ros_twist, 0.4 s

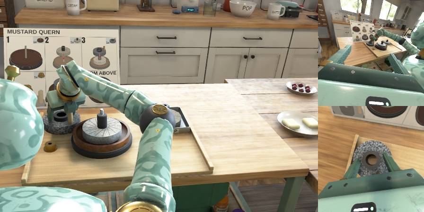R 744 -70 918, 50 23 -84, 43 -90 1, 68. L 243 294 1133, 83 -55 -7, -55 -83 -4, 110. Base. Camera -244 -167 1457, 87 -20 -46, -20 -98 6

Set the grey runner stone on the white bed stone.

right_twist: {linear: {x: -0.001, y: -0.001, z: 0.020}, angular: {x: 0.00, y: 0.00, z: 0.00}}
right_gripper: {position: 0.040}
left_twist: {linear: {x: 0.000, y: 0.000, z: 0.000}, angular: {x: 0.00, y: 0.00, z: 0.00}}
left_gripper: {position: 0.110}
cmd_vel: {linear: {x: 0.000, y: 0.000}, angular: {z: 0.000}}
